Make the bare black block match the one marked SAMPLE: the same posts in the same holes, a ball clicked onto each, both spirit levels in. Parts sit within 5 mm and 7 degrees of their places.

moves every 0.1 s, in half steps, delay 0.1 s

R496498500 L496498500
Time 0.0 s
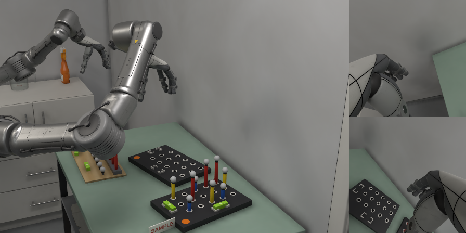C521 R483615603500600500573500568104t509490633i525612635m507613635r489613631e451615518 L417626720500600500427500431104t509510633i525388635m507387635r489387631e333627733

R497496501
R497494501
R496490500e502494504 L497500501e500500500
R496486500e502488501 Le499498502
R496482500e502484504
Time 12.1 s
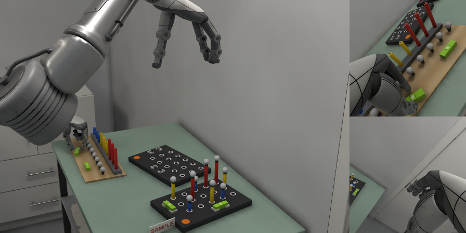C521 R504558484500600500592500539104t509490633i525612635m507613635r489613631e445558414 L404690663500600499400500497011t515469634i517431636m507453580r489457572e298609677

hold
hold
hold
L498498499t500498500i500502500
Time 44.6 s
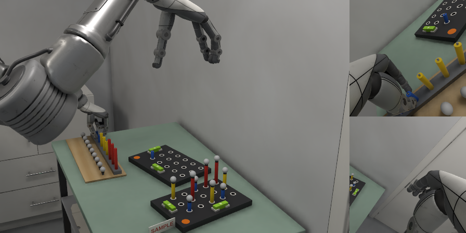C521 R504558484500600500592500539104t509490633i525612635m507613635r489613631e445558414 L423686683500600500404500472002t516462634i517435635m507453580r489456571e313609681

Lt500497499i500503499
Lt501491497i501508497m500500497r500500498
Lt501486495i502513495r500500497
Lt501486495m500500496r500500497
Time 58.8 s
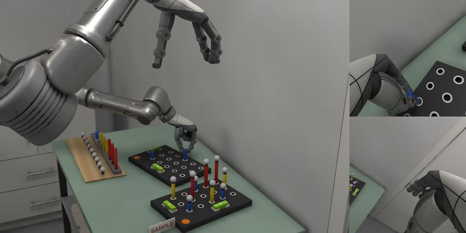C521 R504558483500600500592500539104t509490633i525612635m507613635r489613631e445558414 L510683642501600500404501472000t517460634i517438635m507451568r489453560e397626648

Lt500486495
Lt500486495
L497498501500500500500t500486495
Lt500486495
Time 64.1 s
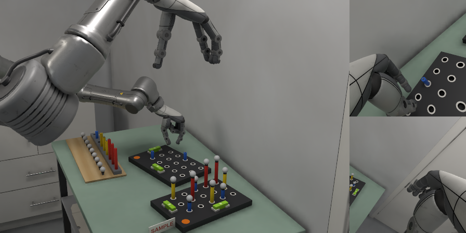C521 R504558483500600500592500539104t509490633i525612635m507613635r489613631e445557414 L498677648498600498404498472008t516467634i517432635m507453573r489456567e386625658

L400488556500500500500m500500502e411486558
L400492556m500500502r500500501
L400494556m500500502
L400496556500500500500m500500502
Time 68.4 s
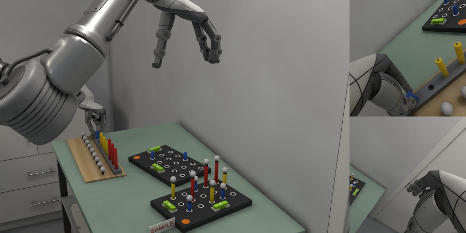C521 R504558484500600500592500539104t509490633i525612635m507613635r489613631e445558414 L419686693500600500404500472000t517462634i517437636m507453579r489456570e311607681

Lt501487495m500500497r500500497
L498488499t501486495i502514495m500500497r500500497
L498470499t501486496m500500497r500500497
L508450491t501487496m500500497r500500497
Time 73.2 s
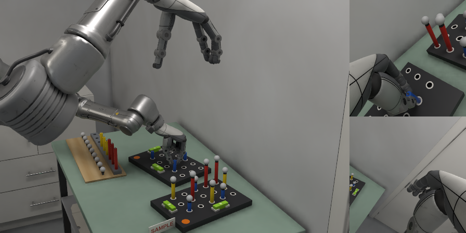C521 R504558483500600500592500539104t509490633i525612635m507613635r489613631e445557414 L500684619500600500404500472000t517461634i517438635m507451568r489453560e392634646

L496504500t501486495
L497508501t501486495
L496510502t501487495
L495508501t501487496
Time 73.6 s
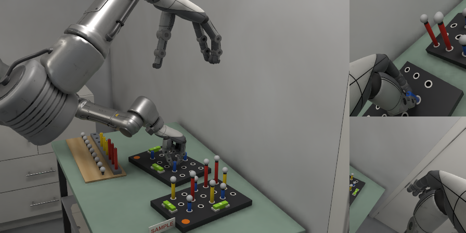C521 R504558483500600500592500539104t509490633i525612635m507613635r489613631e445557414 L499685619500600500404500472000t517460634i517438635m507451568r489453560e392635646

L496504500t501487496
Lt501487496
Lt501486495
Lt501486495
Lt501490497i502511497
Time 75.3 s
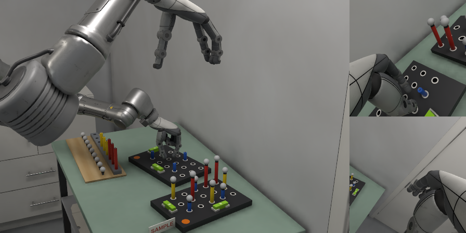C521 R504558483500600500592500539104t509490633i525612635m507613635r489613631e445558414 L493678623501600500404501472008t516467634i516432636m507453571r489455565e386633653

L410474567
L408480566m500500502
L407486567m500500502r500500501
L407488567m500500502e408472551
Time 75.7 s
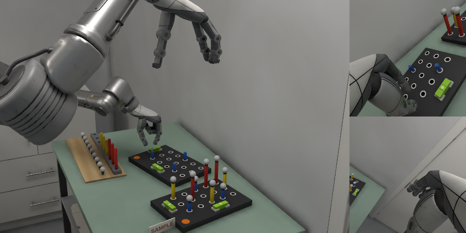C521 R504558484500600500592500539104t509490633i525612635m507613635r489613631e445558414 L475672637501600500404501472008t516467634i516432636m507453576r489456571e369630666

L409490568m500500502e408466547
L409492568m500500502e405464540
L407494567e401460536
L407496567e402454529
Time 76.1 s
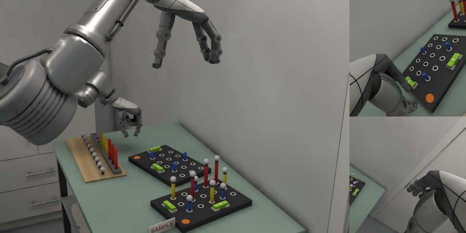C521 R504558483500600500592500539104t509490633i525612635m507613635r489613631e445558414 L459670649501600500404501472008t516467634i516432636m507453579r489457571e348624676

L407498567e404450523
L411502565e407448518
L418506558e417448513
L429512550
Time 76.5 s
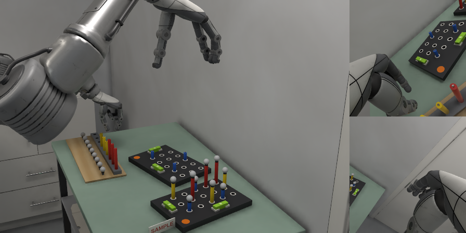C521 R504558484500600500592500539104t509490633i525612635m507613635r489613631e445558414 L437670665501600500404500472008t516467634i516432636m507453580r489457571e326613681

L454516533
L476518516
L491510506
hold
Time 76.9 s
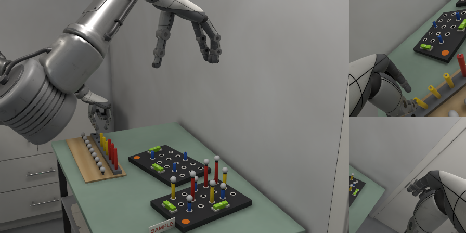C521 R504558484500600500592500539104t509490633i525612635m507613635r489613631e445558414 L427673673500600500404500472008t516467634i516432636m507453580r489457571e316607682

hold
hold
hold
hold
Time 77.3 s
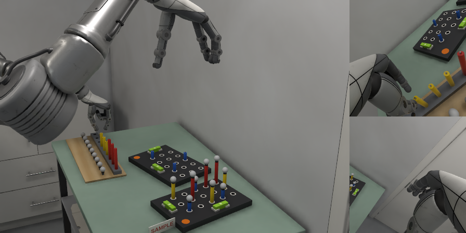C521 R504558484500600500592500539104t509490633i525612635m507613635r489613631e445558414 L427673673500600500404500472008t516467634i516432636m507453580r489457571e316607682

L499500497
hold
hold
L498498499
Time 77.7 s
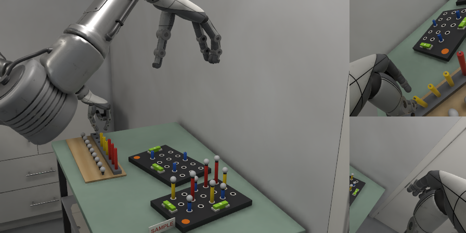C521 R504558484500600500592500539104t509490633i525612635m507613635r489613631e445558414 L427673673500600500404500472008t516467634i516432636m507453580r489457571e316608682

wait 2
L498514499
L498530499
L498532499
L498522499
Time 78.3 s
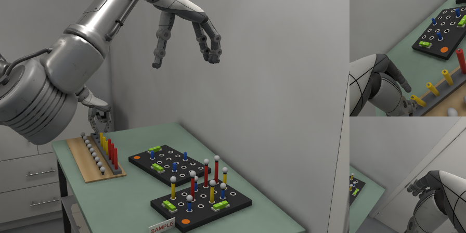C521 R504558484500600500592500539104t509490633i525612635m507613635r489613631e445558414 L427677673500600500404500472008t516467634i516432636m507453580r489457571e316610681

L497512501
hold
hold
hold
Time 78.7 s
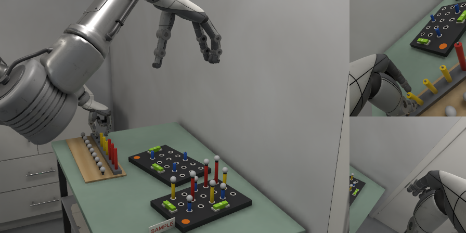C521 R504558484500600500592500539104t509490633i525612635m507613635r489613631e445558414 L427680673500600500404500472008t516467634i516432636m507453580r489457571e316612680

Lt501496500i501504500
Lt501495500i501506500
Lt501495500
Lt501496500i501506500
Lt500499499i500502499
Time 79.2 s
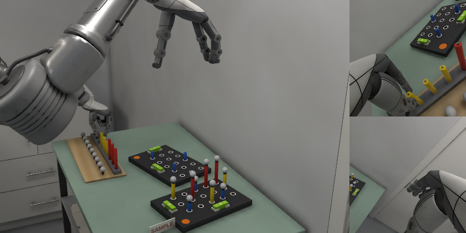C521 R504558484500600500592500539104t509490633i525612635m507613635r489613631e445558414 L427680673500600500404500472002t516463634i517436636m507453580r489457571e316612680

Lt501494498i501507497m500500499r500500499
Lt501488496i501511495m500500497r500500497
Lt501485495i502514495
L498488499t501486496i502513496m500500496r500500497
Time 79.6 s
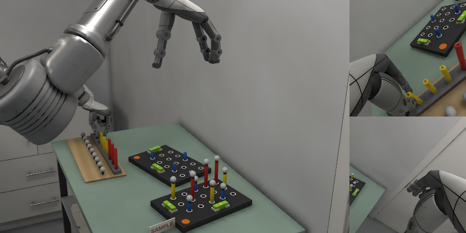C521 R504558484500600500592500539104t509490633i525612635m507613635r489613631e445558414 L427680673500600500404500472000t516462634i517439635m507453579r489457570e316612680

L498470499t501486496m500500497r500500497
L501456498t501486496m500500497r500500497
L506452494t501487495m500500497r500500497
L526458481t501487495m500500497r500499497
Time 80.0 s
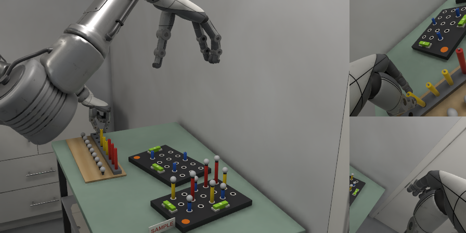C521 R504558484500600500592500539104t509490633i525612635m507613635r489613631e445558414 L427675673500600500404500472000t517461634i517439635m507453575r489456566e316609681

L552470464t501487495m500500497r500499497
L574480449t501487496m500500497r500499497
L586488440t501487496m500500497
L592490437t501487496m500499497r500499498
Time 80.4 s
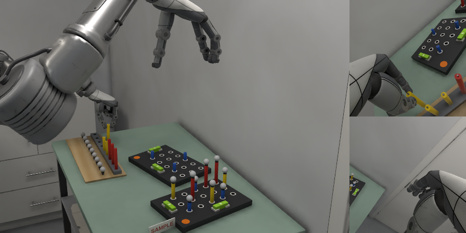C521 R504558484500600500592500539104t509490633i525612635m507613635r489613631e445558414 L437668666500600500404500472000t517461634i517439635m507453571r489455562e326612682

L595492434t501487496
L592496434t501487496r499498499
L592498434t501487496e609530464
L592500434t501487496e607522460
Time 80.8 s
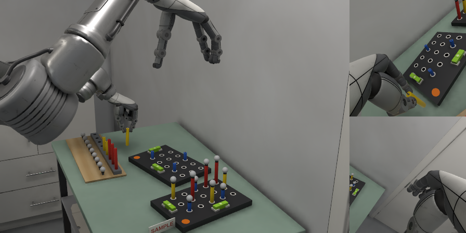C521 R504558484500600500592500539104t509490633i525612635m507613635r489613631e445558414 L457667652499600499404499472000t517462634i517439635m507452568r489454560e349622676

L591502436t501487496
L591504436t500487496
L592506437t500487496
L582512442t500487496
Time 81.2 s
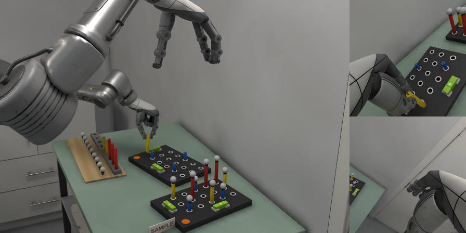C521 R504558484500600500592500539104t509490633i525612635m507613635r489613631e445557414 L478668638499600500404499472000t517462634i517439635m507452568r488453560e372626667

L566516454t500487496
L542522469t500487496
L518524490t500487496
L502520501t500487496
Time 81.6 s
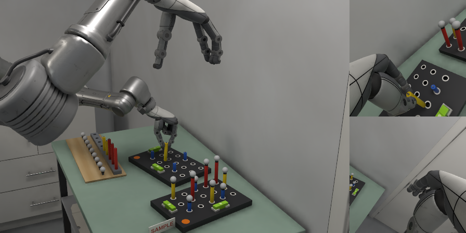C521 R504558483500600500592500539104t509490633i525612635m507613635r489613631e445557414 L492671628499600500404499472000t517462634i517439635m507452568r488453560e386629656

L496512502t500487496
Lt500487496
Lt500487496
Lt500487496
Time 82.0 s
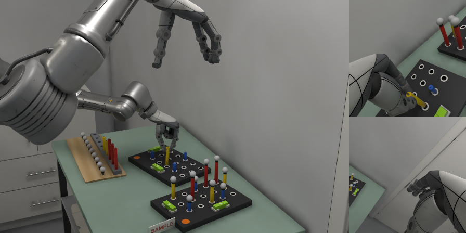C521 R504558484500600500592500539104t509490633i525612635m507613635r489613631e445557414 L493675628500600500404500472000t517462634i517439635m507452568r488453560e386630655

Lt500487496
Lt500487496
L495496504t500487496
Lt500487496
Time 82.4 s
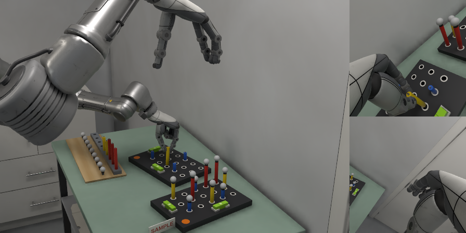C521 R504558483500600500592500539104t509490633i525612635m507613635r489613631e445557414 L494675628500600500404500472000t517462634i517439635m507452568r488453560e386630655

L496498502t500487496
Lt500487496
Lt500487496
Lt500487496
L496502500t500487496
L496506500t500487496
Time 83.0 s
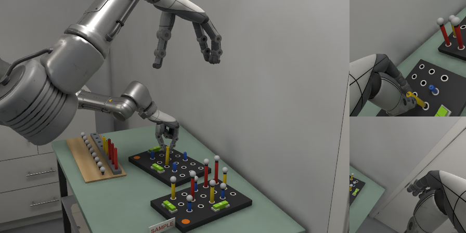C521 R504558483500600500592500539104t509490633i525612635m507613635r489613631e445557414 L493675628500600500404500472000t517462634i517439635m507452568r488453560e386630655

L496510500t500487496
L497510501t500487496
L497508501t500487496
L497506501t500487496e504498500
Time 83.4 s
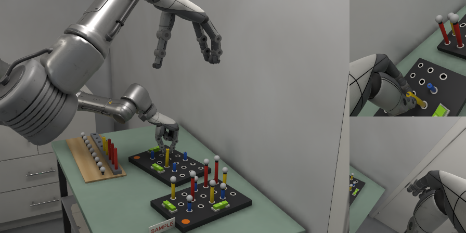C521 R504558483500600500592500539104t509490633i525612635m507613635r489613631e445557414 L493677628500600500404500472000t517461634i517439635m507452568r488453560e386631654

Lt500487496
L497500501t500487496
Lt500487496
L496502500t500487496
L495504501t500487496
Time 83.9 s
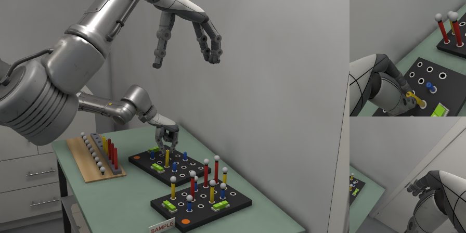C521 R504558484500600500592500539104t509490633i525612635m507613635r489613631e445558414 L493678628500600500404500472000t517461634i517439635m507452568r488453560e386631655

L495508501t500487496
L495510501t500487496
L495510501t500487496
Lt500487495
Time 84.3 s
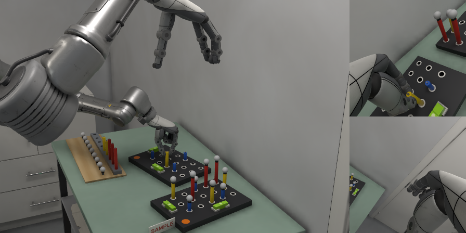C521 R504558483500600500592500539104t509490633i525612635m507613635r489613631e445558414 L493679628500600500404500472000t517462634i517439635m507452568r488453560e385632654

Lt500487495
Lt500487495
Lt500487496
Lt500490497i502510496
L497500501t500497499i501503499
Lt500500499i500499500
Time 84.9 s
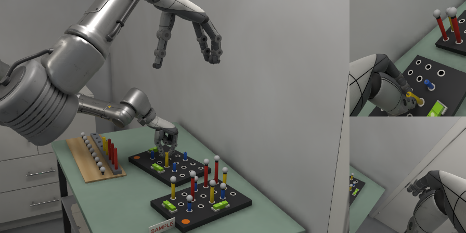C521 R504558483500600500592500539104t509490633i525612635m507613635r489613631e445558414 L492681628500600500404500472000t517462634i517439635m507452568r488453560e385633654

Lt500501500
L497498501i499499500
L497496501t500501500i500499500
L497490501t500502500i500497500
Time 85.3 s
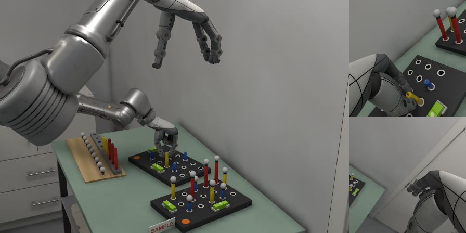C521 R504558483500600500592500539104t509490633i525612635m507613635r489613631e445558414 L492681628500600500404500472003t516464634i517437636m507452568r488453560e385633654

L496476502t499504500i499496500
L490462505t499503500i499496500m500500502r500501502
L466450514t500501500i499497500m500502504r500502505
L440448525m500501508r500501506
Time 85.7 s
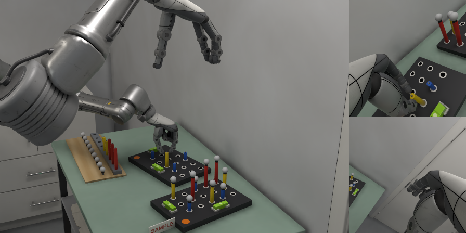C521 R504558483500600500592500539104t509490633i525612635m507613635r489613631e445558414 L492678628500600500404500472007t516466634i517434636m507452568r488453560e385631656

L417454536m500500505r501501506
L407462541m500500503r501501505e424480555
L401474543m500500502r500502505e417478552
L398482543r500501503e411478549
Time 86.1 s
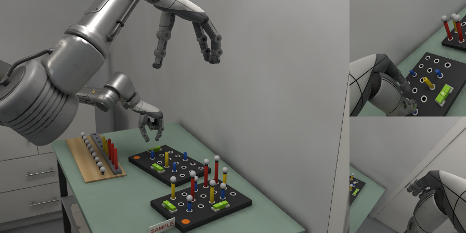C521 R504558484500600500592500539104t509490633i525612635m507613635r489613631e445558414 L477667635501600500404501472008t516467634i516431636m507453575r489455568e371628666

L398490543m499499504e406480543
L400496544m499500502e403478537
L397502545m500500502e399474532
L398512543m500500502e397472526
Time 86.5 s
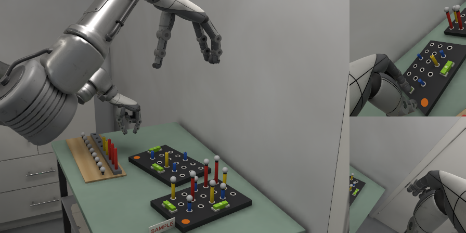C521 R504558483500600500592500539104t509490633i525612635m507613635r489613631e445558414 L458664643501600500404501472008t516467634i516431636m507453578r489456571e351623676

L409524538e405476517
L425536534
L454536521
L479530508
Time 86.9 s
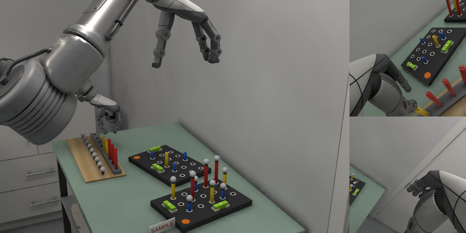C521 R504558484500600500592500539104t509490633i525612635m507613635r489613631e445558414 L439668651501600500404501472008t516467634i516431636m507453580r489456571e330619680

L495518501
hold
hold
hold
